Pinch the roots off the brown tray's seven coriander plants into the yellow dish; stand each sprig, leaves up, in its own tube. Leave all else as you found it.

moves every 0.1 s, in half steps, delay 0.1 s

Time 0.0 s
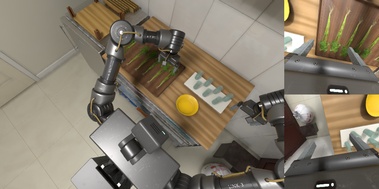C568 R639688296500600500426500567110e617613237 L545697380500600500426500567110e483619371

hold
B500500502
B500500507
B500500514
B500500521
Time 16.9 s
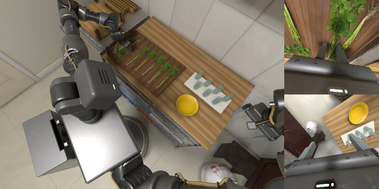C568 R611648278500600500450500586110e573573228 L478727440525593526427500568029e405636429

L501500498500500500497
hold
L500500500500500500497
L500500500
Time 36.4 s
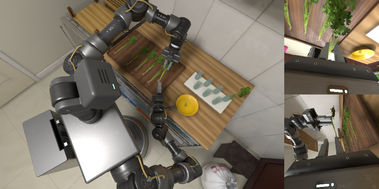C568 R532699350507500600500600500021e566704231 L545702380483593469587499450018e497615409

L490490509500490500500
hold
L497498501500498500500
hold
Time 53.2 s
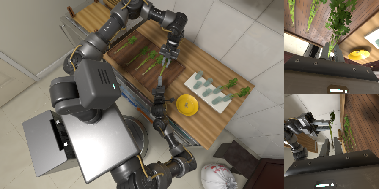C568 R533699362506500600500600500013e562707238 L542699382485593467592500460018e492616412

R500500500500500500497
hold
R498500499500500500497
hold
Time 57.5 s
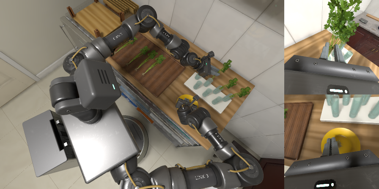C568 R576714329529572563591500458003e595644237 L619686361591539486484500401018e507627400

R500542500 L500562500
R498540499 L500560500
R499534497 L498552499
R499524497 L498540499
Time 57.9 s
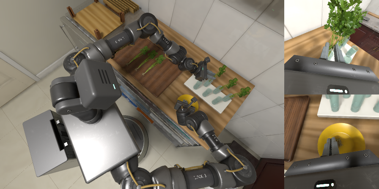C568 R576721329529572563591500458003e594652235 L619696361591539486484500401018e509635399

R498518499500500500519 L498530499500500500520
R500510500 L499516502
hold
hold
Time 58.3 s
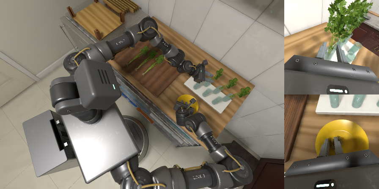C568 R576725328529572563591500458022e594656234 L619703361591539486484500401037e509641399

hold
hold
hold
hold
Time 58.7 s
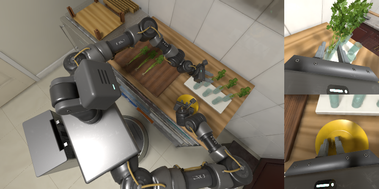C568 R576725328529572563591500458022e594656234 L618703361591539486484500401038e509641399

R495484490e505480498 L480492501
R489468479 L457484506
R482446468 L434476512
R473436462504502501500 L419474517500496504500
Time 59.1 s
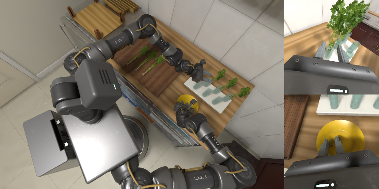C568 R575721326529572563591500457022e594652233 L613701362591539486485500401038e507639401

R463424467512508507500 L403480526503490516500
R453428478522514515500 L394490533504482529500
R447446504533518521500 L398504539502476541500
R447472527539520527500 L407516542501472549500e491424497
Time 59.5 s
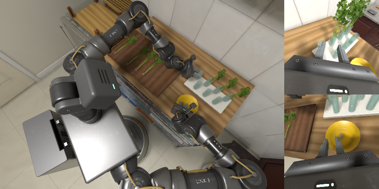C568 R567707320529567569587511453022e596643232 L594698367586551494493500400038e497629411

R451488539543520533500 L416524543499470553500e508424478
R455492541543518533500e448680427 L419524547497468554500
R458490540542516535500e420698428 L417524546495466554500
R459488540542514535500e399692445 L413522544493466553500
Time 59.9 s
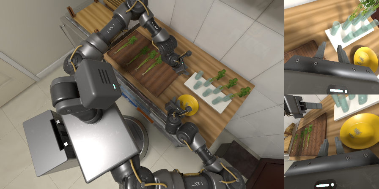C568 R557705327526552581575543449022e591666224 L577702375564577507513499401038e496615409

R459490542543512539500e388674463 L410524548489466553500
R461490541541510539500 L412522546487466553500
R461490541540508541500 L413524544483468551500
R462492539540506542500 L416524543481468551500
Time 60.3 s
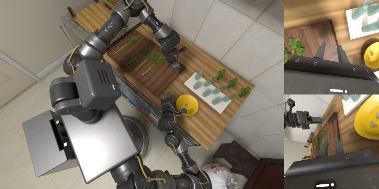C568 R549703334521537590558570458022e573697217 L562706383536593511532499405038e496609408

R461492537538502542500 L416524543478468547500
R461492537534500540500 L416522541477468545500
R464492534528498538500 L421520539476472540500
R467494531527498536500 L429518536476474536500
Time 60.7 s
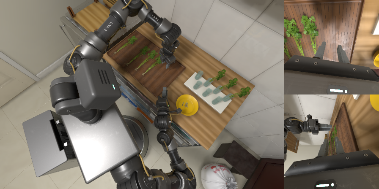C568 R540701343514517598530593479022e560709219 L543711392500600499554499416038e493611411

R471496526522496532500 L439514531478478530500
R475496523519496529500 L448512525481480527500e490530515
R479494518515496523500 L456512520483484522500e493530512
R484498515512496519500 L464510516485486518500e494526511
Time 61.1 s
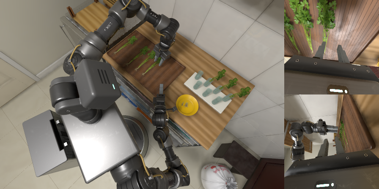C568 R535700348509505599509599494022e554714221 L531714398481597483566500425038e490616415

R488498510510496514500 L472506513489490513500
R491498507507496509500 L479504509493494508500
L490502505496498505500
hold
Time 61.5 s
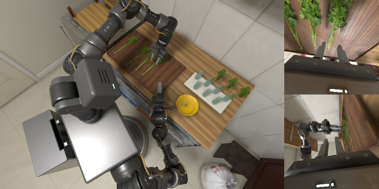C568 R532700350506500600501600500022e552715223 L526715400475593475571500429038e488620417

R500500500500500500500
hold
hold
hold
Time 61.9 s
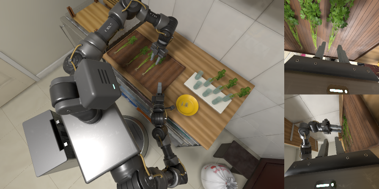C568 R532700350506500600500600500022e552715223 L526715401474593474571500429038e488620416

hold
hold
hold
L498518499500500500497
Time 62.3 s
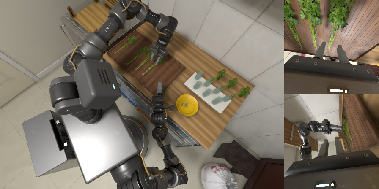C568 R532700350506500600500600500022e552715223 L526715401474593474571500429038e488620416

L496536499500500500496
L496548499
L498544499500498500497
L498536499
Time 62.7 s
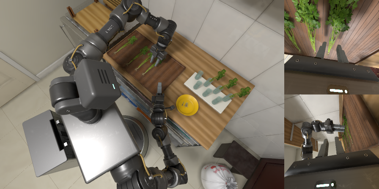C568 R532700350506500600500600500022e552715223 L526722400474593474571500429031e489624416

L499526497
L500514500
hold
hold
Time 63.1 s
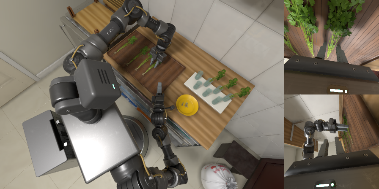C568 R532700350506500600500600500022e552715223 L525727400474593474571500430031e490628416

L500498500501500498497
L500498500501500498496
hold
L501500498500500500497
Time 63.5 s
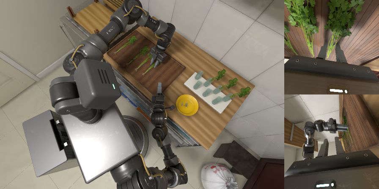C568 R532700350506500600500600500022e552715223 L525727400475593474571500430027e489628417

hold
L500500500499500502497
hold
hold
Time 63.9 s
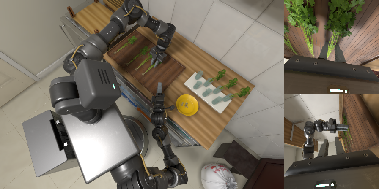C568 R532700350506500600500600500022e552715223 L526727400475593474571500430022e490628417

L500500500500500500497
hold
hold
hold
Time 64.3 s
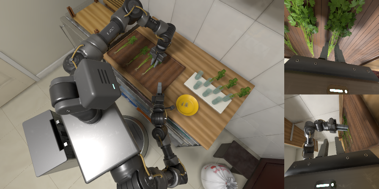C568 R532700350506500600500600500022e552715223 L526727400475593474571500430020e490628416

L500482500
L501462498503498499500
L504438495503494499497
L506428489500490500496
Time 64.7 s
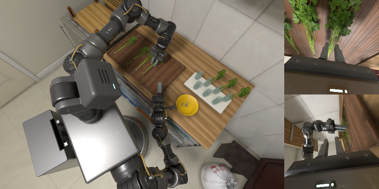C568 R533700350506500600500600500022e552715223 L526722400475593475572500430019e489626417

L517420478498484499509
L530422466499478502497
L540436455499476502500
L545450448500474500509
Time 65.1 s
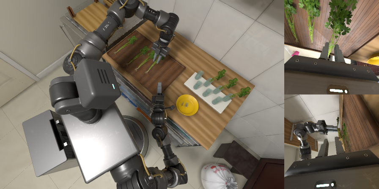C568 R532700350506500600500600500022e552715223 L530707395478593472580500440019e487618417

L542468450500476500500e513490488
L538478454500478500509e516492487
L533488463498482499500
L528490470498484499500
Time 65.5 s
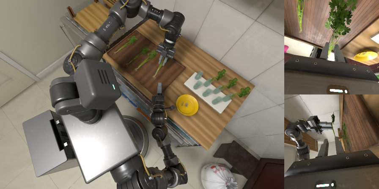C568 R532700350506500600500600500022e552716223 L538701386483593469588500453018e490615414

L519494477500488500500
L512494485500492500500
L505496491
hold
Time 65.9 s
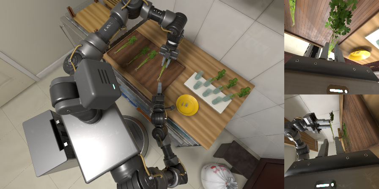C568 R532700350506500600500600500022e552715223 L542700382485593467591500459018e492616413

hold
hold
R502502518500500500497
R501502537e505498538 L500500500
R502502548500500500497
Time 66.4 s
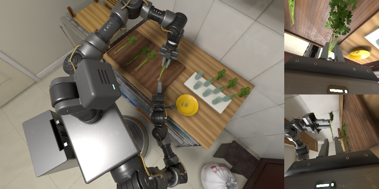C568 R533700351506500600500600500019e552715224 L542699382486593467592500460018e492616413

R502504546
R501504537
R501502526
R501502513
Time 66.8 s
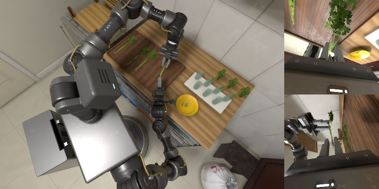C568 R533701360506500600500600500016e552715233 L542699382486593467592500460018e492616413

hold
hold
R500498500500500500497
hold
hold
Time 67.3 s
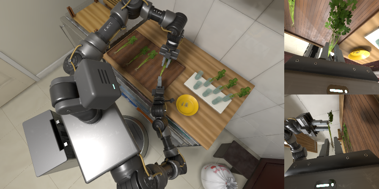C568 R533701362506500600500600500016e552715234 L542699382486593467592500460018e492616413

R500500500500500500497
hold
R500500500500500500497
hold
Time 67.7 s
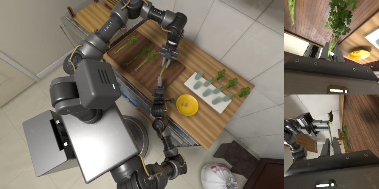C568 R533701362506500600500600500007e552715234 L542699382486593467592500460018e492616413

R498500499500500500497
hold
hold
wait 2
R498500493499500502507 L503500503
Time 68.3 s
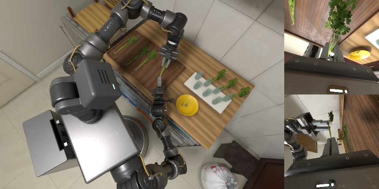C568 R533701362506500600500600500003e552715234 L542700382485593467591500460018e492616413

R495500485 L505498508
R495502468496502494500 L516494514505504498500e513478483
R501504458492504486500 L528488517513512494500e522462470
R524506453484506475500 L542480507524522488500e531452456
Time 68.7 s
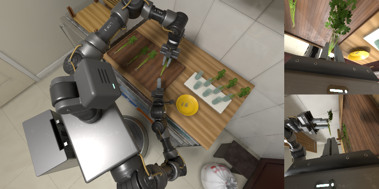C568 R532701359507501600501600499003e551716232 L543699383486594468591500459018e493615412

R545510459477506464500 L553472494532528482500
R559512462470506455500 L561466486537534475500
R563514464466504453500 L563466485538538472500
R565514462462502452500 L565464486537540469500
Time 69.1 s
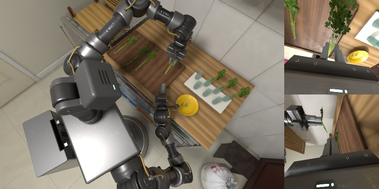C568 R541703350513515598527594482003e557712225 L555694383495600492580500441018e500605402

R565514462462500452500 L565464486536538466500e512468468
R566514460462498454500 L565466486532538465500
R566514460461494456500e580410485 L565468486529538462500
R568514461458492459500 L566476488525538460500
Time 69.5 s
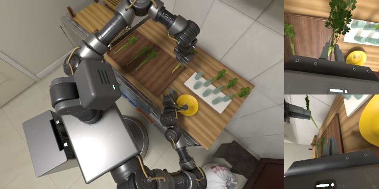C568 R553706343520531593553576463003e570701221 L566687381515598513564500423018e503598395

R568514461458490459500 L566482488524538458500
R568514461456488462500 L567490491520540456500
R567516459458484465500 L567496491519540456500
R566514460459484468500 L567500491515540454500
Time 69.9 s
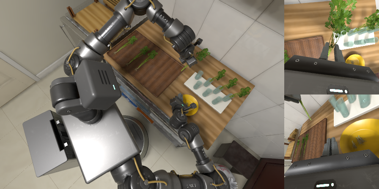C568 R568708334527551582575542449003e585680220 L581683378549585521538500408018e502597395

R558516464461484473500 L566502490511538453500
R550512469465484479500 L560502493508536456500e480552548
R544510474470486483500 L553502494506532462500
R536510477476488485500 L547502494502528465500
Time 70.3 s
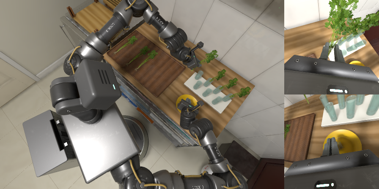C568 R579711328529565571586515451003e592663222 L594684376576565511514500401018e499606403

R529508481479488488500 L540502496501524468500
R523506485484490492500 L533502497499520474500
R516502491489494494500 L529500498499516480500
R508502495 L520500499499512485500
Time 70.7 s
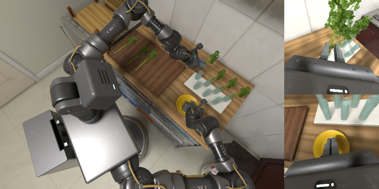C568 R585712324529571564590502457003e594657223 L602684375587549499499500400018e496616409

L513500499500508489500e493530512
L506500500500506494500e494524511
hold
hold
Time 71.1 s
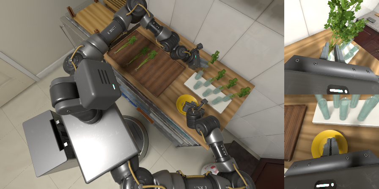C568 R586712324530572563590500457003e594656223 L604684375590543494493501400018e495622411

hold
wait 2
L501500498
R500500500498500499500
L499500497
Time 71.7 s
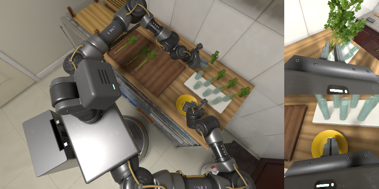C568 R586712324530572563590500457003e594656223 L604684375590543494493501400018e495622412

hold
hold
L500500500
R498502499 L500504500
R500512500 L500518500
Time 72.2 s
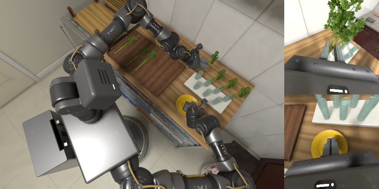C568 R586712324530572563590500457003e594656224 L604684375590543494493501400018e495622412

R500526500 L500536500
R502536501 L500554500
R502542501 L502562501
R503538499 L500562500
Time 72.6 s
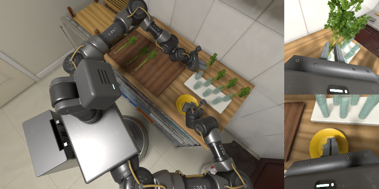C568 R586717324530572563590500457003e593659223 L604690375590543494493500400018e496627411

R501534498e494518493 L500552500e499556502
R501526498e496514492 L498540499
R502518501500500500519 L497530501498500499520
R500510500 L499516502
